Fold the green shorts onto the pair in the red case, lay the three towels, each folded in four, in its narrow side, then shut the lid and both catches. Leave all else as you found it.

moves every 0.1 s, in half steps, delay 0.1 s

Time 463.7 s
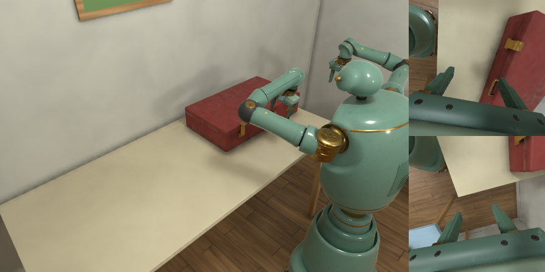C535 R676696648493599508435490575061e745663620 L583696576483597520436474572088e539659519

hold
hold
hold
hold
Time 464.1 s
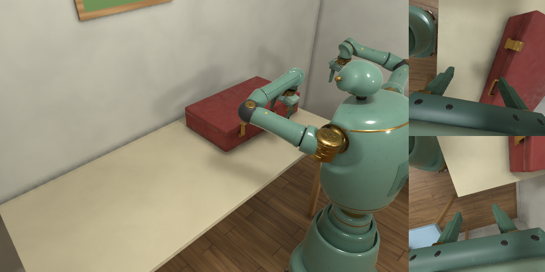C535 R676696648493599508435490575061e745663620 L583696576483597520436474572088e539658520

hold
hold
hold
hold
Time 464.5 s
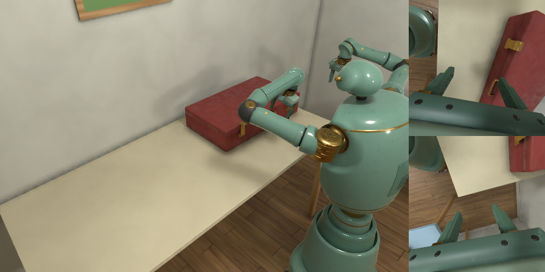C535 R676696648493599508435490575061e745663620 L583696576483597520436474572088e539658520

done
